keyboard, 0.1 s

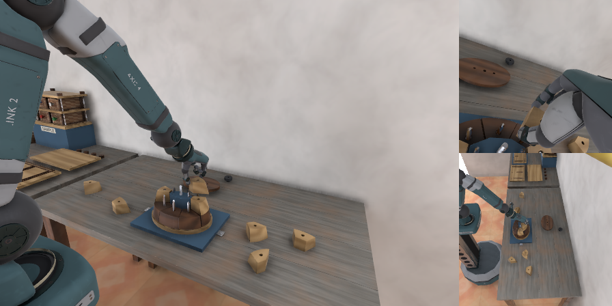R -106 355 725, -12 97 22, 76 -5 65, 21, tips 14 22 124, 15 72 125, 7 45 63. Base. Camera 514, 1 34 94, 100 -3 0

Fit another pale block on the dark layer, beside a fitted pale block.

> f1 x15
